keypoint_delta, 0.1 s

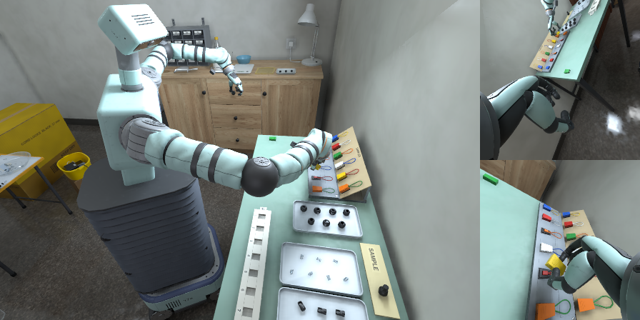R 253 612 713, -10 99 6, 68 2 73, 8, tips 15 24 90, 15 53 92, 5 38 53. L -53 526 1231, 0 100 0, -75 0 66, 16, tips 14 -19 90, 14 -60 92, 5 -36 62. Base. Camera 688, -4 62 79, 100 6 0

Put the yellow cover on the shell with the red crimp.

R512505502505501500489500491t501509495i502490494m500500500 L500500500497500503503500497t501500501i500500500m500499500 B500500500
